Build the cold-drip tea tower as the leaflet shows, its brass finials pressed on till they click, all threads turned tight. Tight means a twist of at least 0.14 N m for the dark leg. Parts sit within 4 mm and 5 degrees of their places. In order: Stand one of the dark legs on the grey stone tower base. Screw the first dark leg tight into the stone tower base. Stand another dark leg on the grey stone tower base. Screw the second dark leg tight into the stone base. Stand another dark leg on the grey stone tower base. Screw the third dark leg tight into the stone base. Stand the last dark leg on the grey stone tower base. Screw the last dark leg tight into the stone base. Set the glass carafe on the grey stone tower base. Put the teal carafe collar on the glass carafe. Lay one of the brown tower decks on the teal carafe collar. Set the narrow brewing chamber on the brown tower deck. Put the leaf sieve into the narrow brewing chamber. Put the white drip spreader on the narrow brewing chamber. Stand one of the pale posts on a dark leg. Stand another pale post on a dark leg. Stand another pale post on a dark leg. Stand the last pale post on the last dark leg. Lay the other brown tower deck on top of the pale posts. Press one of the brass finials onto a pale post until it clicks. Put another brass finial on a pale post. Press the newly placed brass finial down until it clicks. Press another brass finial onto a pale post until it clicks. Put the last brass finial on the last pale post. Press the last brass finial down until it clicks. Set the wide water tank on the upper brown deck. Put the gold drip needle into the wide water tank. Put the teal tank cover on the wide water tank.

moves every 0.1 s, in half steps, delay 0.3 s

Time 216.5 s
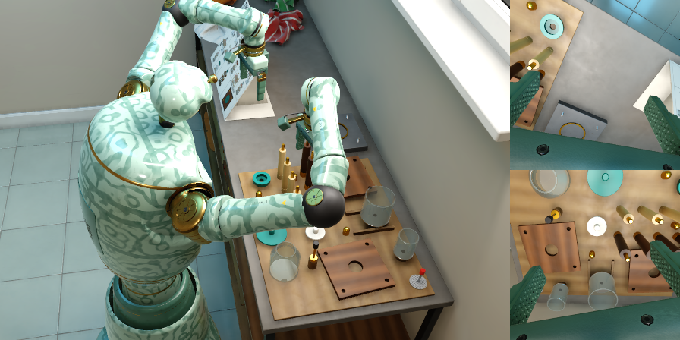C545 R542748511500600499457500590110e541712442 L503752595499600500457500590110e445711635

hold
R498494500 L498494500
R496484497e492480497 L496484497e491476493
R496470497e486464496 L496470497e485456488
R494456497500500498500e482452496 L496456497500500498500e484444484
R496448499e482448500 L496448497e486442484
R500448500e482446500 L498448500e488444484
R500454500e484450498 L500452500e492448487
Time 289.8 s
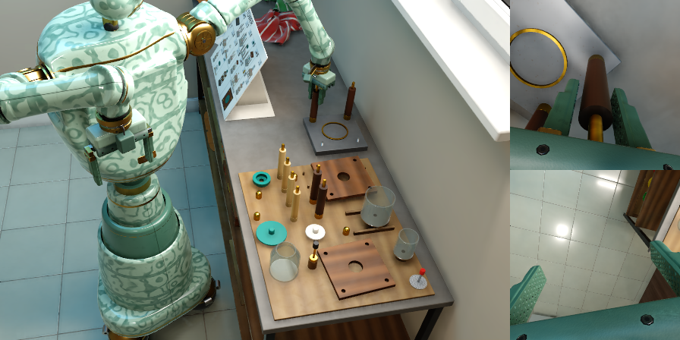C545 R436709461499600499579501562110e365668459 L560798644501600500418500557034e519683646

L500498500498390500500e498500502
L498498500498392500500
L498500500500424500500
L500500500500466500500
hold
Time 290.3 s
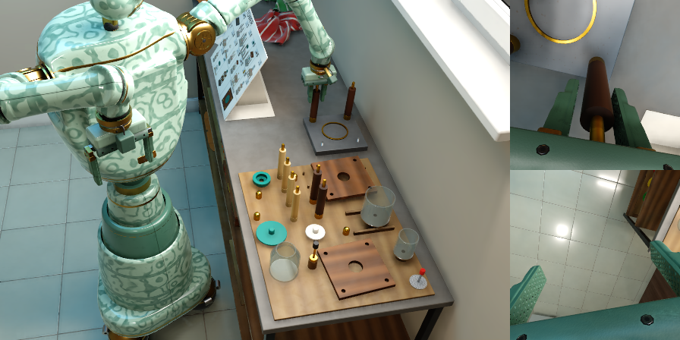C545 R436709461500600499579501562110e365668459 L560798644501600499407500462034e520683645

L500498502500500500481
hold
hold
hold
L502498502500504500500
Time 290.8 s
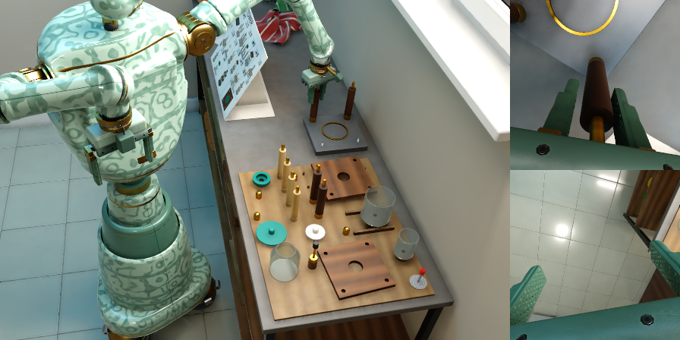C545 R436709461500600499579501562110e365668459 L560798644500600500414500448025e520683644

L502498502500538500500
L502498502502580498500
L502498502502604498500
L502498502502612498500
L502500502502612498500
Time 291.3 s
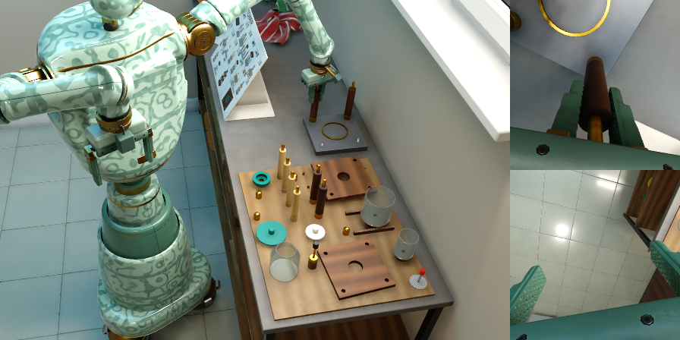C545 R436709461500600499579501562110e365668459 L560798644500600500404500473025e519684646

L502500502502612498500
L502500502502612498500
L502500500500614498500
L502500500500614498500
L500500502500612498500
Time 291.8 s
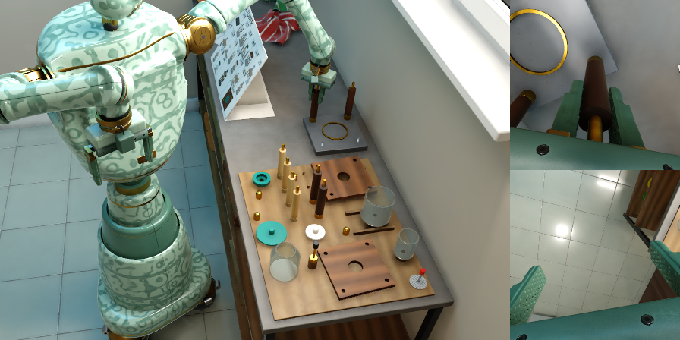C545 R436709461500600499579501562110e365668459 L560798644500600500425500566025e516687652

L500500502500612498500
L500500502500612498500
L502500502500612498500
L500500502500612498500
L500500502502612498500
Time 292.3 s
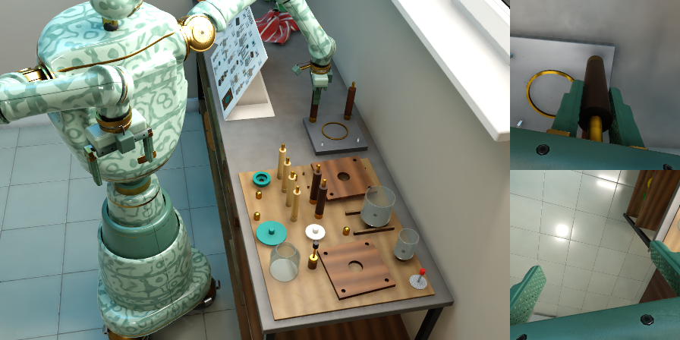C545 R436709461500600499579501562110e365668459 L560799644500600500515500599025e513690656

L500500502502612498500e488516516
L500500502502614498500
L500500502502612498500
L502500502502612498500
L502500502502612498500
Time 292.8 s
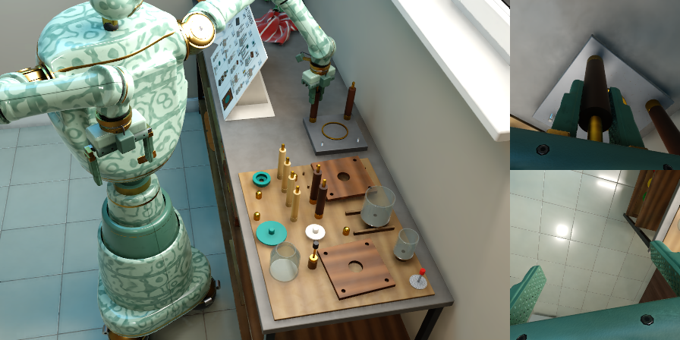C545 R436709461500600499579501562110e365668459 L560799644500600499592500540025e510694659

L502500502502612498500
L503500504501610496500
L503500504501612496500e487514512
L502500502501612496500
L502500502502612498500
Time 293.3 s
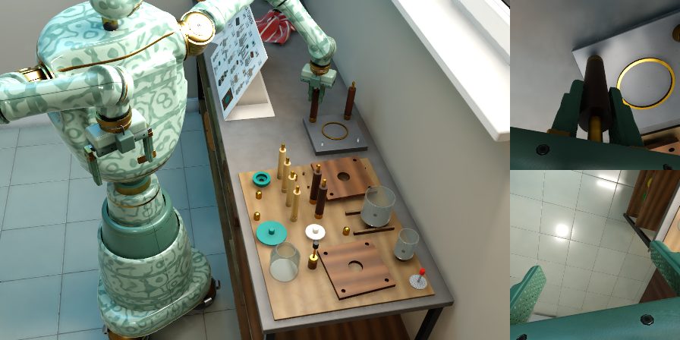C545 R436709461500600499579501562110e365668459 L560799644499600499583500445025e508696661

L502500502500612498500
L502500502500610498500
L502500502500608498500e487518512
L502500502500576498500
L502500502500534498500
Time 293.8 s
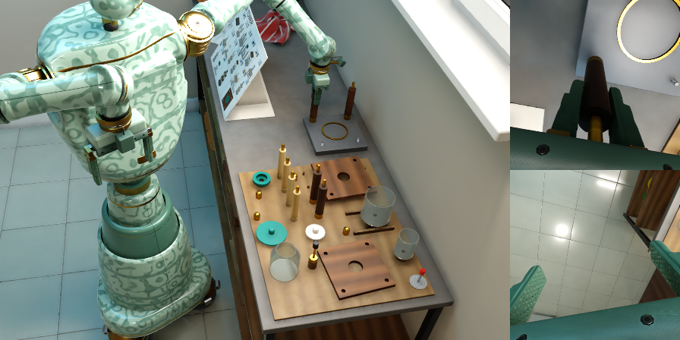C545 R436709461500600499579501562110e365668459 L560799644500600500508500400025e507699663

hold
hold
L500500500500500500500
hold
hold
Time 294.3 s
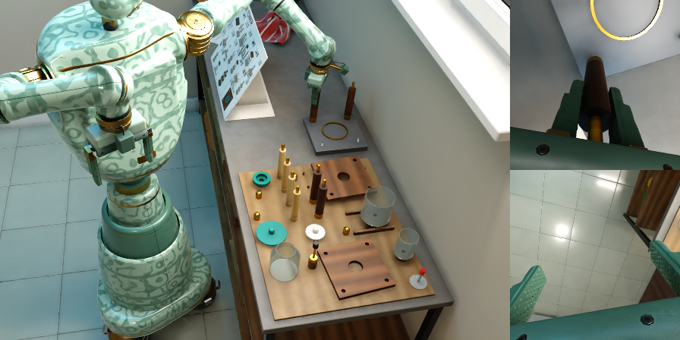C545 R436709461500600499579501562110e365668459 L560799644500600500464500407025e505702664

hold
L500500500500500500510
L500500500500500500509
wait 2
L500498500500498500500
L500498502500470498500
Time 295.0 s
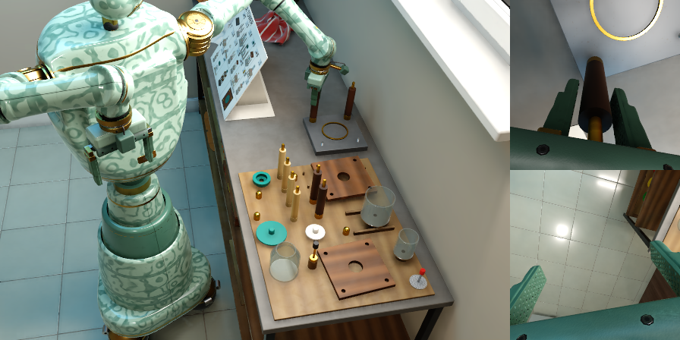C545 R436709461500600499579501562110e365668459 L560799644500600500464500407034e505702664

L500500502500428498500
L500500502498400500500
L500498500498392500500
L500498500498390500500
L500500498500390500500e505494495
L500500500500390500500
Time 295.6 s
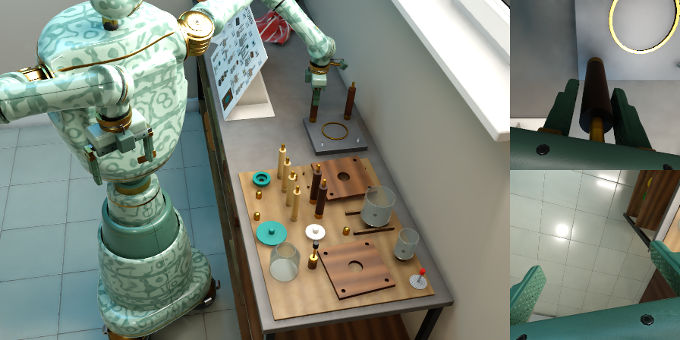C545 R436709461500600499579501562110e365668459 L560799644500600499515499401034e506699663

L500500500498390500500
L498498500498390500500
L498498500498392500500
L500498500498390500500
L500500500498390502500
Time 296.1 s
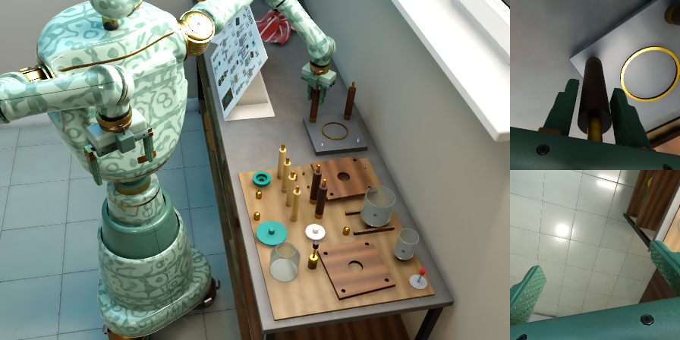C545 R436709461500600499579501562110e365668459 L561799644501600500591499459034e508696661

L500500500498392502500
L500500500500392500500
L500498500500390500500
L498500500498390500500e505492493
L498500500498390500500
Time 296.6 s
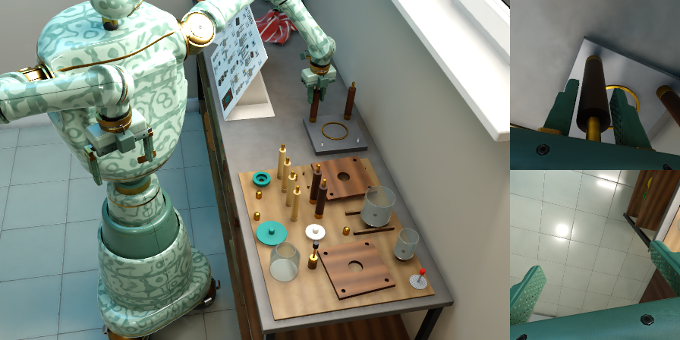C545 R436709461499600499579501562110e365668459 L561799644501600500585500553034e511693658

L500500500498390500500
L500498500498390500500
L500498500498390500500
L498498500498392500500
L498500500498390500500
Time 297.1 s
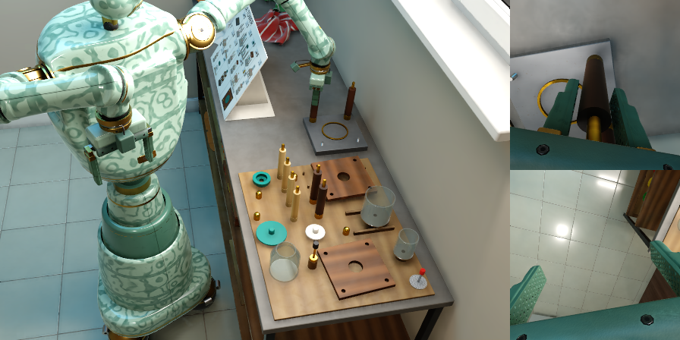C545 R436709461500600499579501562110e365668459 L561799644501600500502500600034e513690656

L500500500498390500500
L500500500498392500500
L500498500498392500500
L500498500498390500500
L500498500498390500500
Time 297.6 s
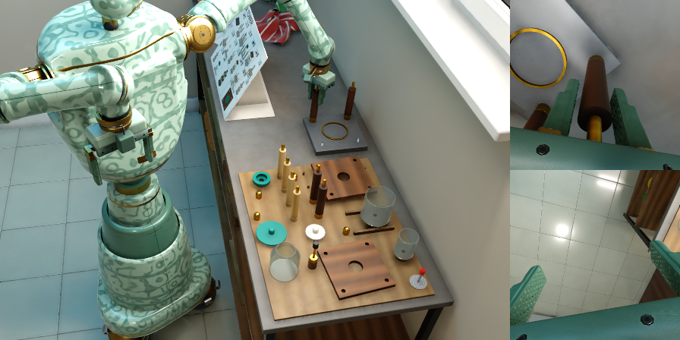C545 R436709461500600499579501562110e365668459 L560799644501600500417501556034e516687651

L498500502500390502500
L498500500500418502500
L500498500500460500500
L500498500
L498500500500500500481
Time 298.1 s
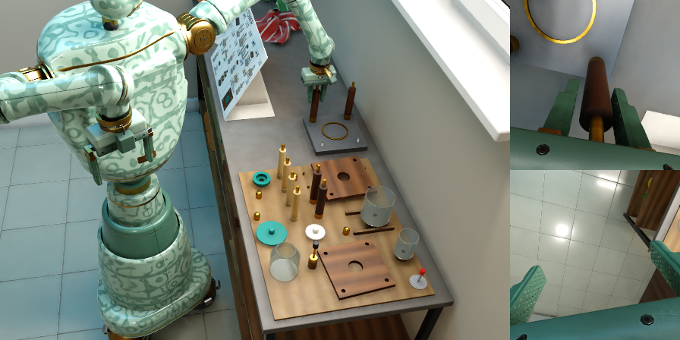C545 R436709461500600499579501562110e365668459 L560799644500600500407500463034e520684646

L498500500500502500500
hold
hold
hold
L502500502500528498500
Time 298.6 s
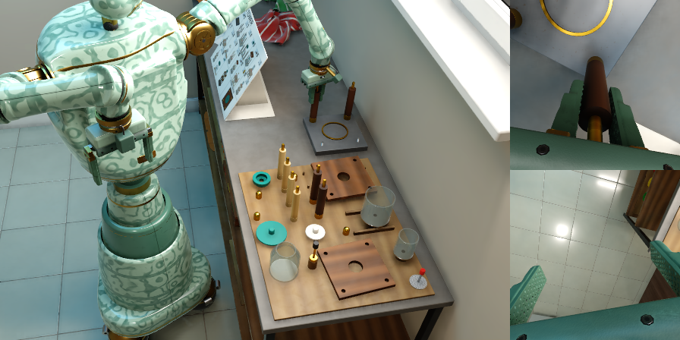C545 R436709461500600499579501562110e365668459 L560799644500600500411500455025e520684646

L502500502500572498500
L502500502500602498500
L502500502502610498500
L502500502502612498500
L502500502502614498500
L502500502502614498500
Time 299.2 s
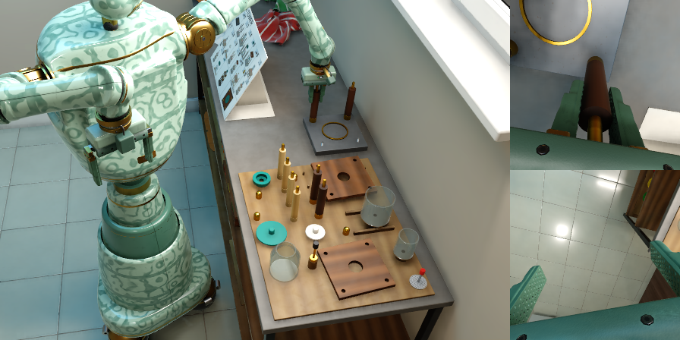C545 R436709461500600499579501562110e365668459 L560799644500600500400500505025e517686650

L502500502502612498500
L500500502502612498500
L500500502500614498500
L500500502500614498500
L500500502500612498500e486516518
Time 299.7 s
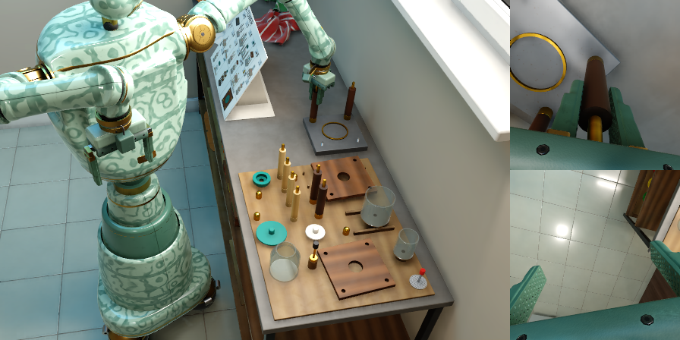C545 R436709461500600499579501562110e365668459 L560799644500600500450500587025e514689654

L500500502500610498500
L500500502502612498500
L500500502502610498500
L500500502502610498500
L500500502502612498500
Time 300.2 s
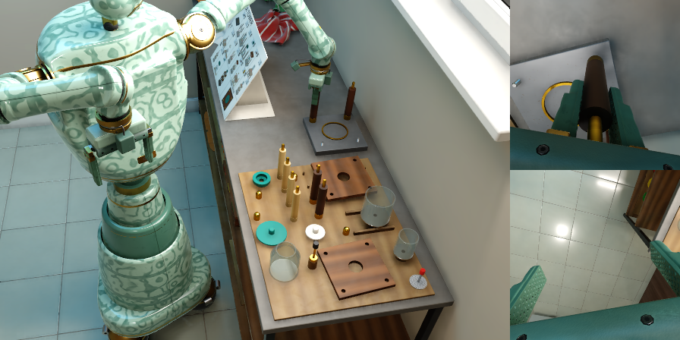C545 R436709461500600499579501562110e365668459 L560799644500600500547500588025e511692658

L500500502502612498500
L502500502502612498500e489514511
L502500502502612498500
L503500504502610498500
L503500504502612498500
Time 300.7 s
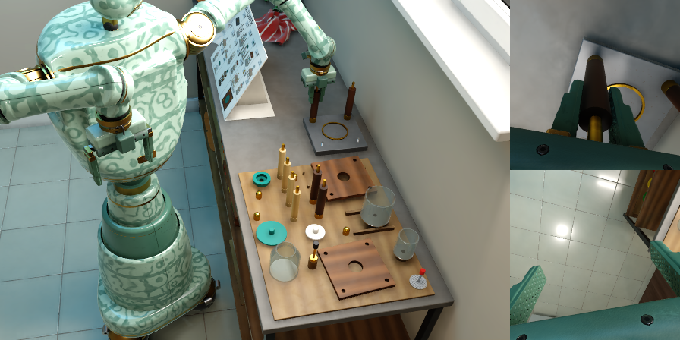C545 R436709461500600499579501562110e365668459 L560799644500600499600500508025e509695660

L502500502501612496500
L502500502501612496500e487514512
L502500502500610498500
L502500502500612498500
L502500502500612498500
